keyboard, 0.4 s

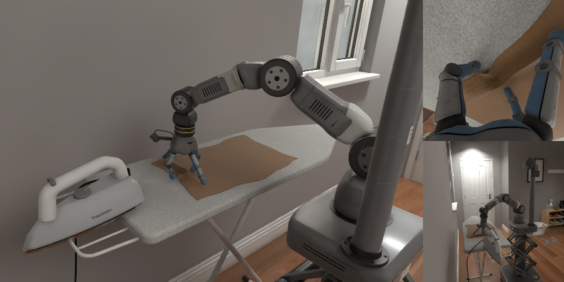R -70 462 922, -4 100 4, 75 0 67, 62, tips 0 -37 123, 96 0 109, 0 38 123, -96 0 108. Camera 1361, 1 36 93, 100 -4 0

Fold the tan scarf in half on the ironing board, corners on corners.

> f8 j1
